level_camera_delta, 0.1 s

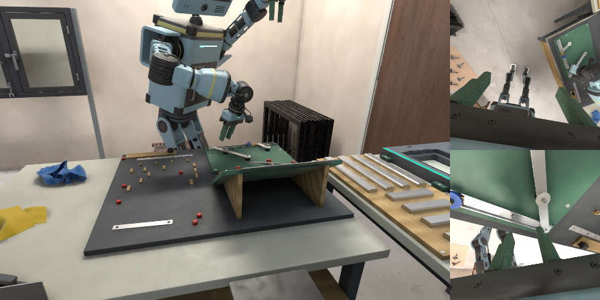R 0 364 1047, -33 94 11, -59 -12 -80, 37. L 232 -111 1313, 0 100 0, -47 0 -88, 110. Base. Camera 445, 0 38 93, 100 0 0

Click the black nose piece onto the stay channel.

R450498493493516494500 L500500500
